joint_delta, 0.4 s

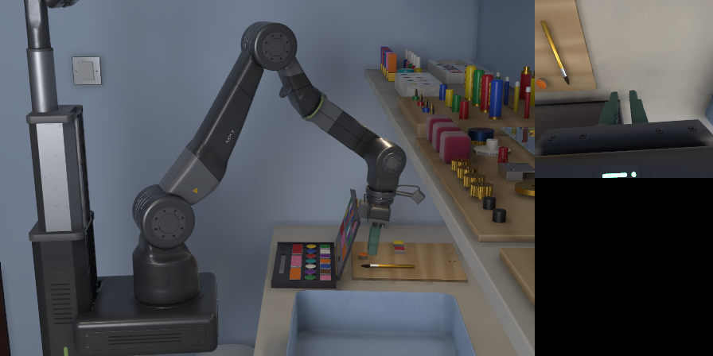R joints -16 42 85 7 58 21, 542 92 118, -10 8 -99, -16 -98 -7, 17. Torso joints 425. Base. Camera 182 -1568 731, 7 97 -25, 100 -7 -2

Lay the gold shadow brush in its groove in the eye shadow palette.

R437605343486570573500 B500500500
